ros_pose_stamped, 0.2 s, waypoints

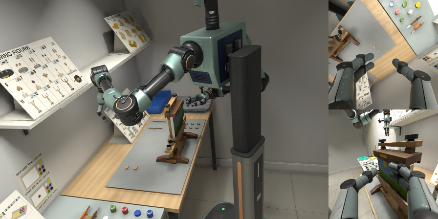R 294 -71 290, 12 99 0, 99 -12 -3, 24, tips 0 -21 145, 12 20 147, -12 20 146. L 409 434 417, 0 1 -100, 35 94 1, 41, tips 0 29 145, 12 -29 147, -12 -28 146. Base. Camera -661 1116 992, 64 -64 -42, -74 -65 -15
right_pose: {position: {x: 0.2939, y: -0.0705, z: 0.2896}, orientation: {x: -0.535, y: -0.463, z: -0.521, w: 0.477}}
right_gripper: {position: 0.0243}
right_thumb: {thumb_x: 0.0000, thumb_y: -0.0214, thumb_z: 0.1453}
right_index: {index_x: 0.0115, index_y: 0.0200, index_z: 0.1467}
right_middle: {middle_x: -0.0115, middle_y: 0.0201, middle_z: 0.1464}
left_pose: {position: {x: 0.4089, y: 0.4345, z: 0.4166}, orientation: {x: 0.176, y: 0.984, z: 0.003, w: 0.001}}
left_gripper: {position: 0.0405}
left_thumb: {thumb_x: 0.0000, thumb_y: 0.0293, thumb_z: 0.1455}
left_index: {index_x: 0.0115, index_y: -0.0287, index_z: 0.1470}
left_middle: {middle_x: -0.0115, middle_y: -0.0281, middle_z: 0.1462}
base: {forward: 0.0000, left: 0.0000, turn_left: 0.000}

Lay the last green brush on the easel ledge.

right_pose: {position: {x: 0.2831, y: -0.0368, z: 0.2896}, orientation: {x: -0.534, y: -0.464, z: -0.520, w: 0.478}}
right_gripper: {position: 0.0242}
right_thumb: {thumb_x: 0.0000, thumb_y: -0.0213, thumb_z: 0.1453}
right_index: {index_x: 0.0115, index_y: 0.0196, index_z: 0.1467}
right_middle: {middle_x: -0.0115, middle_y: 0.0202, middle_z: 0.1463}
left_pose: {position: {x: 0.4085, y: 0.4350, z: 0.4165}, orientation: {x: 0.176, y: 0.984, z: 0.003, w: 0.000}}
left_gripper: {position: 0.0413}
left_thumb: {thumb_x: 0.0000, thumb_y: 0.0294, thumb_z: 0.1454}
left_index: {index_x: 0.0115, index_y: -0.0290, index_z: 0.1467}
left_middle: {middle_x: -0.0115, middle_y: -0.0282, middle_z: 0.1461}
